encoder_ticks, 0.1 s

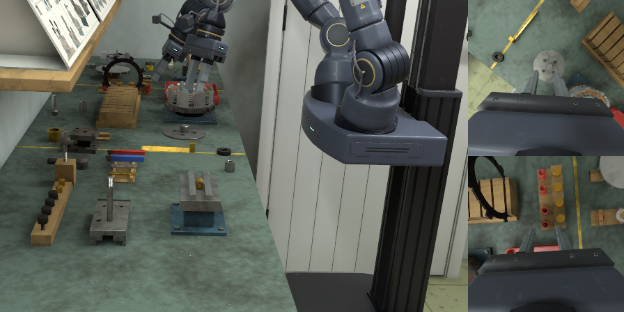R joints 16 38 20 97 -67 30 47, 603 -239 60, 50 0 -87, -1 -100 0, 40. L joints -56 43 -54 99 -1 44 48, 508 145 123, 25 20 -95, 59 -81 -2, 30. Torso joints 504. Base. Camera 606 1759 507, -12 -94 -33, -99 11 7
2235,2480,2274,3147,1283,2387,2580,40,1407,2537,1438,3170,2040,2553,2592,30,504,0,0,2048

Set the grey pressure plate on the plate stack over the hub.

2235,2480,2274,3147,1283,2388,2581,40,1571,2561,1556,3085,2112,2627,2480,30,503,0,0,2048
